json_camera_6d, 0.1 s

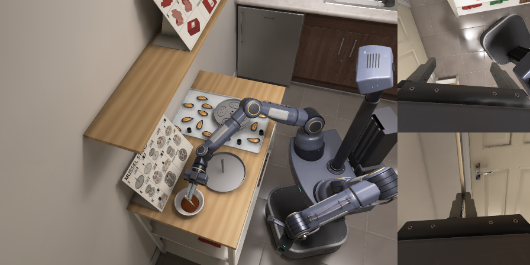R -46 296 1412, -33 88 -34, 93 24 -28, 5. L 354 444 1274, 2 54 84, 57 -70 43, 110. Base. Camera 1503, -10 -58 -81
{"right": {"position": [-0.046, 0.296, 1.412], "rotation": [0.166, 0.406, 0.899, 0.929, 0.241, -0.280], "gripper": 0.005}, "left": {"position": [0.354, 0.444, 1.274], "rotation": [-0.821, -0.471, 0.324, 0.571, -0.698, 0.433], "gripper": 0.110}, "base": [0.000, 0.000, 0.000]}

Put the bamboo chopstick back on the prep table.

{"right": {"position": [-0.051, 0.272, 1.429], "rotation": [0.166, 0.405, 0.899, 0.931, 0.236, -0.278], "gripper": 0.000}, "left": {"position": [0.354, 0.444, 1.274], "rotation": [-0.821, -0.470, 0.326, 0.571, -0.697, 0.434], "gripper": 0.110}, "base": [0.000, 0.000, 0.000]}
